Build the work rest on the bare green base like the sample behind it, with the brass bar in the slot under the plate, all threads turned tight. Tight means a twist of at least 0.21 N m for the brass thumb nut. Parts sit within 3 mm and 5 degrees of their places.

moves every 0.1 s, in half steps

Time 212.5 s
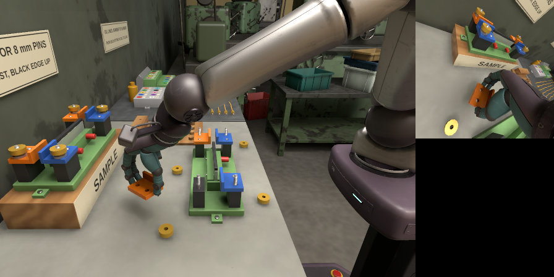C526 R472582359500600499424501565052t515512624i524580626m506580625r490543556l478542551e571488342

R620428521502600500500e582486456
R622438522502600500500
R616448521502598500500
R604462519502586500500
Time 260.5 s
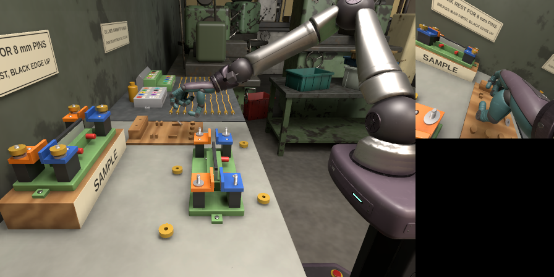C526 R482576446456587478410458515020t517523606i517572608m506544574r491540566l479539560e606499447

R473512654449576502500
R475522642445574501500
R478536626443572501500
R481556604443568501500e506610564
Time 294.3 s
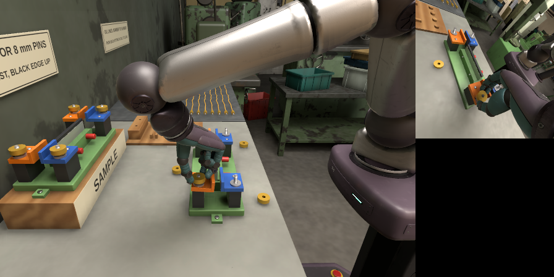C526 R498578360500600500571500571026t515527624i524568625m505567626r490543556l478542551e563495340

R502496500500350500500
R502496500502342500500i500501500m500502500r500499501l500500501
R504498499502340500500r500498503l500499504
R504498499502340500500i500499500r500497504l501497504
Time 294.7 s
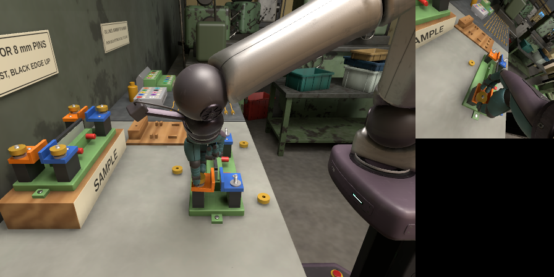C526 R498578360500600499494501600032t515524624i524571625m506570626r490542557l478541552e579483344

R506500499502340500500m501500500r500499506l501499504
R506500499502342500500r500499504
R507500497500346500500l500500502
R507498497500372502500r500500502l500500502
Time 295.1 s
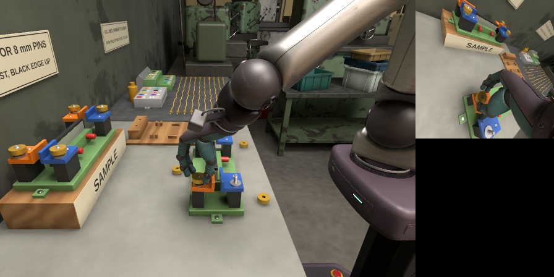C526 R498578360501600500419501559031t515524624i524570626m506571626r490540562l478540556e591473360

R506496501499402504500r500500502
R504496503499426504500r500500502l500500502
R502498502500438502500r500500502
R501498504500442502500t500499500r500500502
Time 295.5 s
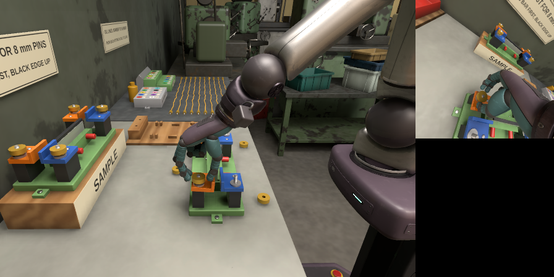C526 R499578359501600500401501513031t515524624i524570626m507571626r490540565l478540558e594471370

R501498504500442502500l501500501
R501498504500444502500e489498555
R501498504500444502500
R502498502500444500500e484502552
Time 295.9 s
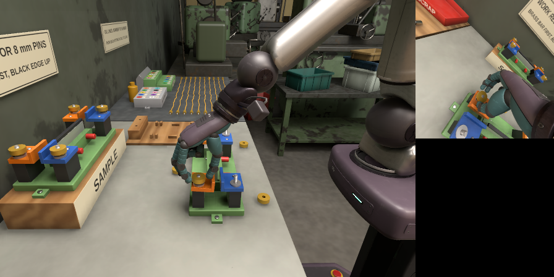C526 R499578360500600500402500482030t516525624i524570626m507571626r490540566l479540559e592470379

R502498502500444500500t499497501
R502498502500442500500
R502498502500428502500t499496501
R502498502498408502500
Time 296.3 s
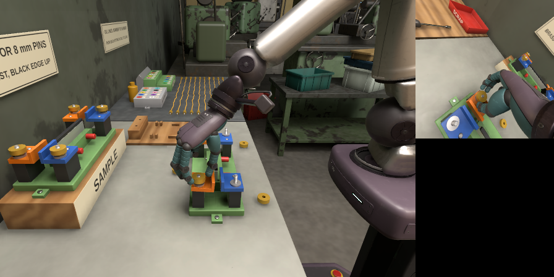C526 R499578360501600501413501451031t515524625i524570626m507571626r490540566l479540559e589471388

R500496502498386502500t499497500
R500496502498368502500
R500496502498354502500t500501500e399558575
R501498504498346500500
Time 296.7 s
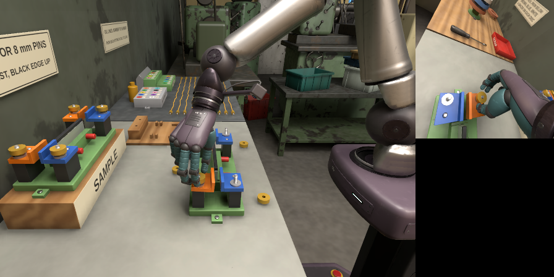C526 R499578359500600501463501407034t514521625i524570626m507571626r490540566l479540559e577477401

R501502506498342500500t501502500
R501504506500340498500
R501508506502352498500
R501506506502394498500
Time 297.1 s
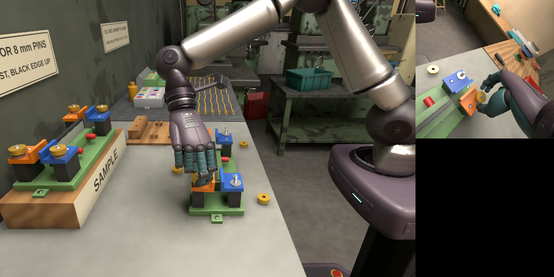C526 R498578360499600499547500412032t515523625i524570626m507571626r490540566l479540559e559490407

hold
hold
hold
hold
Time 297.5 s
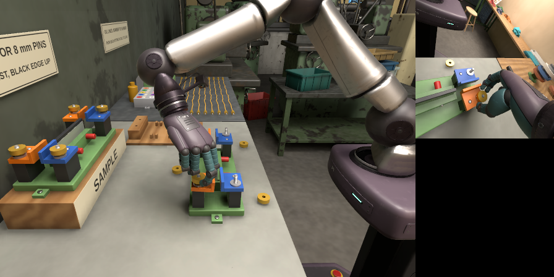C526 R498578360500600500568500426032t515523625i524570626m507571626r490540566l479540559e553494406

Rt500503500i500498500m500498500
Rt500507500i500495500m500494500
Ri500494500
Rt500506500i500494500m500494500
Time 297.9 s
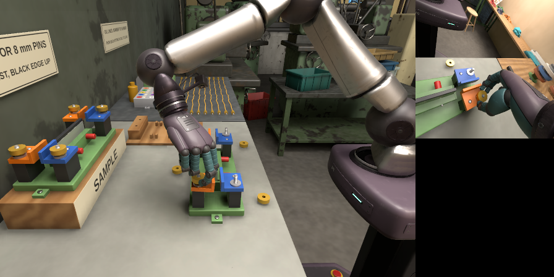C526 R498579360500600500568500426025t515527625i524567626m507567626r490540566l479540559e553494406

Rt500503499i500498499m500498499
Rt501509498i499497499m500496498r500500498l500500499
Rt501514496i499495498m499494497r500500497l500500497
R502500500500530500500t501514496i499493498
R502498500500578500500t501514496i499492498m500492497r500500497
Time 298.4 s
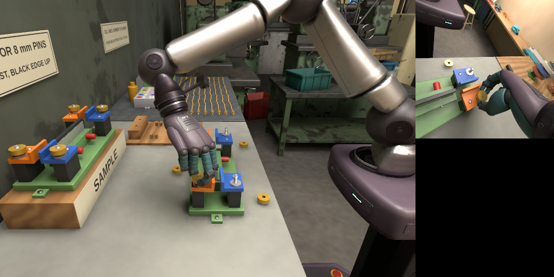C526 R498579360500600500562500421022t515529625i524566625m506565625r490540563l479540556e554494406

R504498499500620502500m500493498r500500497l501501498
R504498501500644502500t502514496m500494498l501501498
R504498501500654502500r500500497l501501498
R502498500498658500500r500500497l500500498
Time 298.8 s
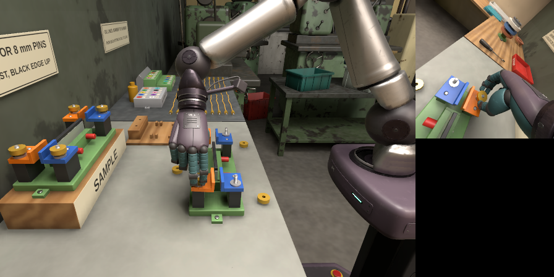C526 R498579360500600501489501401021t514528625i524565625m506564625r490540560l479541554e569483406

R502498500498654502500
R502498500498642502500t503515496r500501497l500500498
R502500500500630502500
R502498500500606502500
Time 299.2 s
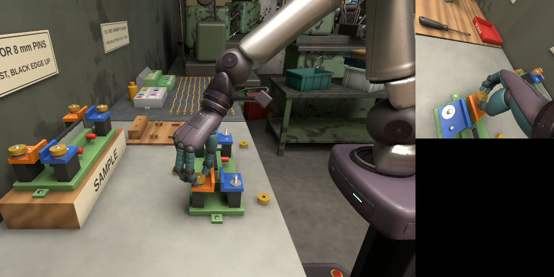C526 R499579360501600501422501438021t514528624i524565625m506564625r490541557l479541552e584473394

R502498500500584502500t504515496r499501499l500501499
R502498500500568502500
R502498498500560502500
R502498498500556502500r500501499e522494439
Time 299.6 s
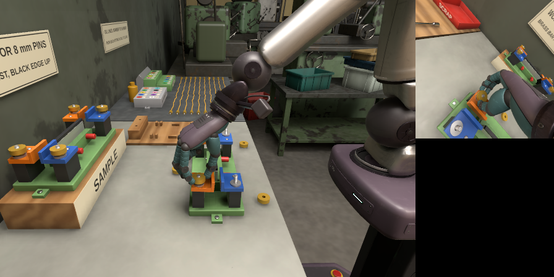C526 R499579360501600500404501473021t514529624i524565625m506565625r490542557l478542551e591471383

R502498498500556502500
R502498498500556500500e516500440
R502498498500558500500
R500498498502558500500
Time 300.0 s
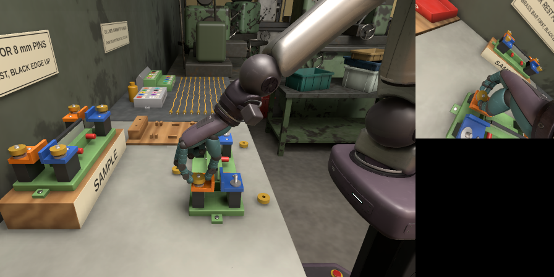C526 R499579360501600499400501504021t514529624i524565625m506565625r490542556l478542551e593470373

R500498500502558500500
R500498500502562502500
R500498500502584500500e493516430
R500498500502610500500
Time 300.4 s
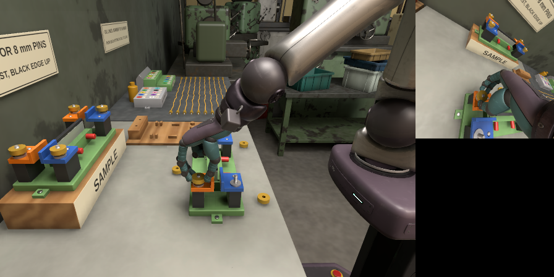C526 R499579360501600499409501541021t514529624i524566625m506565625r490542556l478542551e594472363

R498498500502632500500
R498498500504648503500
R500498500502656500500
R500498500502658500500t505515496i498493498r500501500
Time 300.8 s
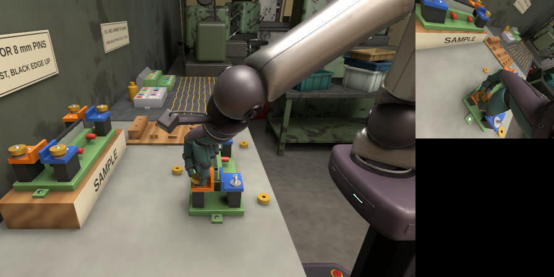C526 R498579360499600500467500594021t514528624i524565625m506565625r490542556l478542551e587479347

R500500500500660498500
R500500500500660498500
R500500500498660498500
R500500500498658498500
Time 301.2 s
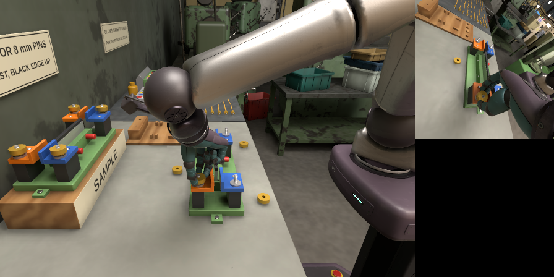C526 R498579360498600500553501585022t514528624i523565625m506565625r490543556l478542551e571492336

R500498500498624498500e413564498
R500498500499576496500
hold
hold
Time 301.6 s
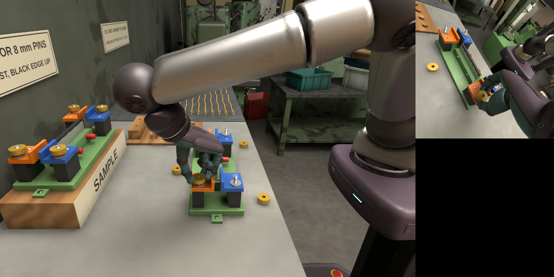C526 R498579360500600501584500555021t515529624i523566625m506565625r490543556l478542551e560500336

hold
hold
R502496502t503509498i499494499m500496499
R502494502498492500500t501502500i500499500m500499500
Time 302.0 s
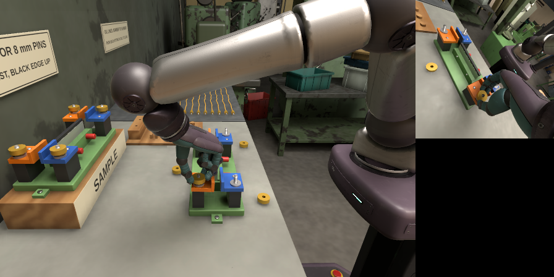C526 R498579360500600500584500554022t515529624i523566626m506565626r490543556l478542551e560500336

R502492502498450502500t500498500i500501500m500502500
R502492500500404502500t500496500i500503500m500504500
R502494500500366500500t500495500i500504500m500504500
R502496500502350500500
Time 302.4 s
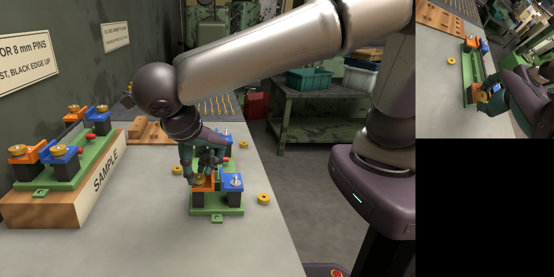C526 R498578360499600499547501588030t515525625i523570626m506570626r490543556l478542551e568494335

R502498500502342498500i500501500r500499502l500499501
R504498499502340500500r500500504l500498504
R504498499502340500500r500499504l500499503
R505500497502340500500r500497504l501499505
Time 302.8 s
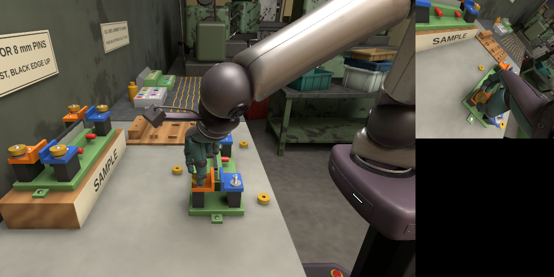C526 R498578360500600500462500592032t515523625i523571626m506570626r490542560l478540554e585481342

R507500497500342500500r500497504l501499504
R507500497500346500500r500498504l501499504
R506500499500372502500r500500502l500500502
R506498501499402504500r500500502l500500502
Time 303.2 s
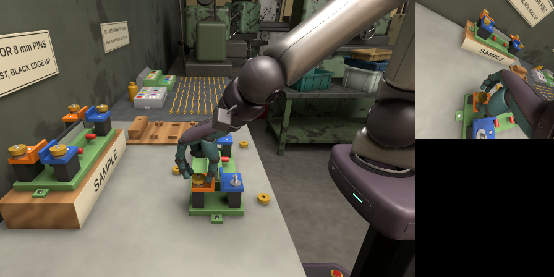C526 R498578359501600500407501537032t515524625i523571626m506570626r490540564l479539559e593472360

R504498501499424504500
R504498503500436502500r500500502
R503498505500440502500r500501501
R503498507500444500500e491496557
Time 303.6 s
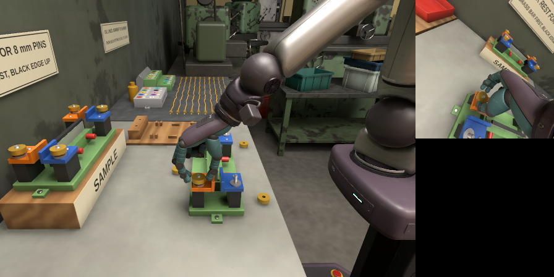C526 R499578359501600500400501500030t516526624i523571626m506570626r490540566l479539560e594470371

R503498507500444500500
R501498504500444500500t498497500e486502552
R501498504500444502500t498496500
R502498502498444502500t498495500
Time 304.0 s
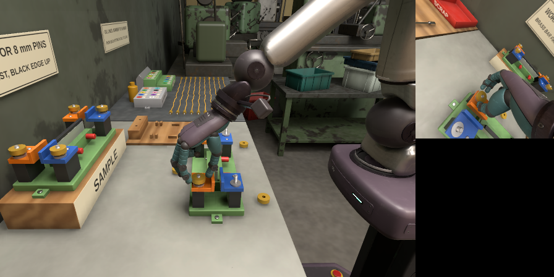C526 R499578360500600502405501469030t515525624i523571626m506570626r490540566l479539560e592470380

R502498502498444502500
R502498500498428500500t499495500
R502498500498406500500
R500498502496386499500
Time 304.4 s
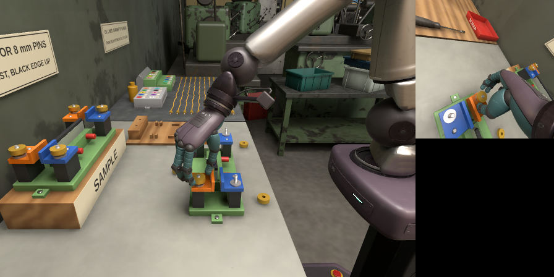C526 R499578360501600502426502433034t514521624i523571626m506570626r490540566l479539560e587472389

R500498502496366499500
R500496502496354499500t501502500m501500499
R501498504498344500500
R501502506498342500500
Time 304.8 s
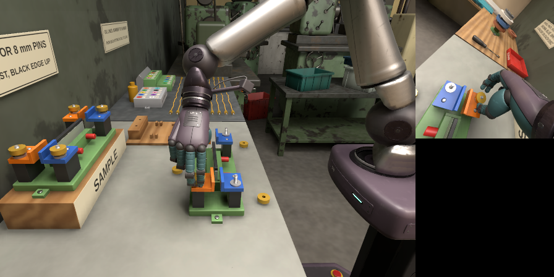C526 R498578359499600501497501400033t514522624i523571626m507570625r490540566l479539560e572480401

R501506506498342500500
R501508506500356498500e391576497
R501506504500400498500
hold
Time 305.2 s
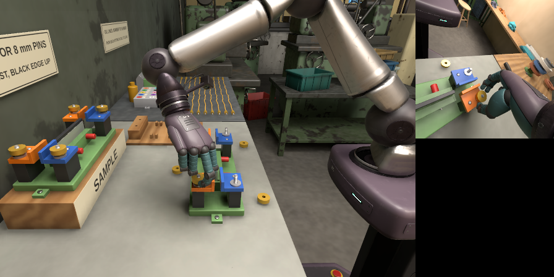C526 R498579360499600499564500423033t514523624i523571626m507570625r490540566l479539560e556491403

hold
hold
Ri501500499
Rt500501500i501496499m500498500
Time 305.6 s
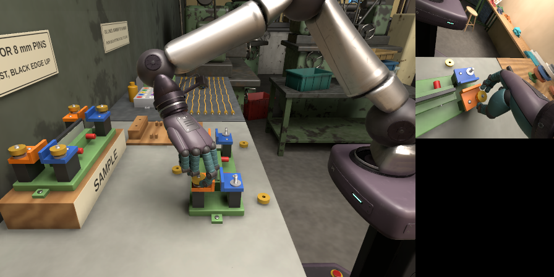C526 R498579360500600500568500426033t515523624i523570625m507570625r490540566l479539560e554492403

Rt500504500i501494499m500496500
Ri500495500
Rt500504500i500496500m500496500
Rt500503500i500501500m500496500
Rt501501500m500501500
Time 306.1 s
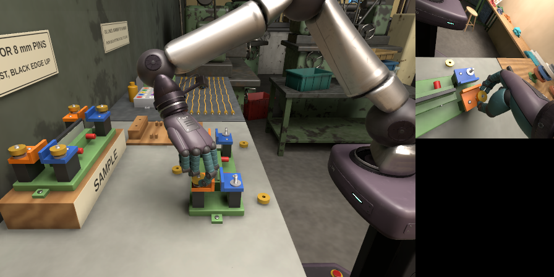C526 R498579360500600500568500426025t515526624i524567625m507566625r490540566l479539560e554492403

Rt501503499i500497499m500499499l500500499
Rt501508498i499495499m499497498r500500497l500500497
Ri499494499m499495498l501500497
R502498500500534500500i499495499
R502498500500582500500m500497499r500500497l501501497
R502498500500624500500m500498500
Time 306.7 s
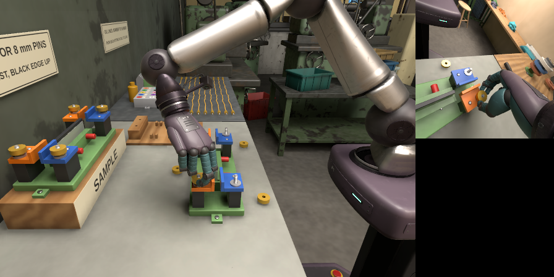C526 R498579360500600500561500421022t514528624i524566625m506564624r490540563l479539557e557490403

R504498501500646500500t502508498r500500497
R504498501500656500500t502509498i499495499m500497500r500500497l500500498
R504498501500660500500t503511498i499495499m500497499l500500498
R504498501500656502500t503512497i499495499r500501497l500500498
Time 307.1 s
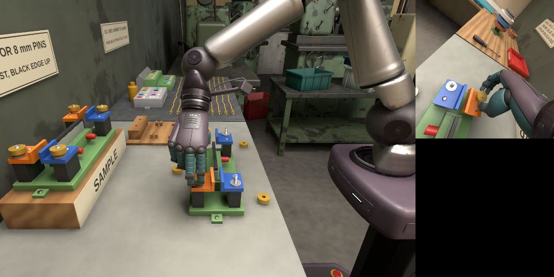C526 R498579360501600501476501403022t513527624i523564625m506564624r491540559l479540553e574479400

R504500503500648502500l500501498
R504500501500630502500
R504498501500604502500r499501499
R502498500499580504500i499494498r499501499l500501499
